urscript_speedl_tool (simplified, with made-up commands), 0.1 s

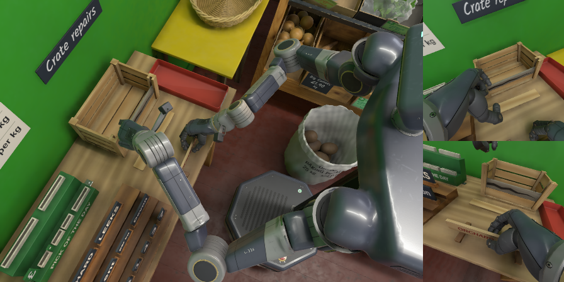R -16 1001 395, -22 90 -39, -91 -4 41, 15, tips 15 32 124, 24 62 125, 6 62 126, -10 40 60, -22 40 54. L -159 854 385, 15 93 34, 92 0 -40, 30, tips 16 -16 107, 16 -78 107, 6 -44 74, -10 -40 66, -22 -39 60. Camera 1883, 5 92 39, 100 -6 0

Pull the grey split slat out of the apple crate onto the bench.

right: speedl(in_tool([0.057, 0.015, -0.118, 0.00, 0.00, 0.00]), a=5)
right: rq_move(193)
right: set_thumb([0.000, 0.000, 0.000])
right: set_index([0.000, 0.010, 0.000])
right: set_middle([0.000, 0.000, 0.000])
right: set_ring([0.000, 0.000, 0.000])
right: set_little([0.003, -0.013, 0.010])
left: speedl(in_tool([0.000, 0.000, 0.000, 0.00, 0.00, 0.00]), a=5)
left: rq_move(176)
left: set_thumb([0.000, 0.000, 0.000])
left: set_index([0.000, 0.000, 0.000])
left: set_middle([0.000, 0.000, 0.000])
left: set_ring([0.000, 0.000, 0.000])
left: set_little([0.000, 0.000, 0.000])
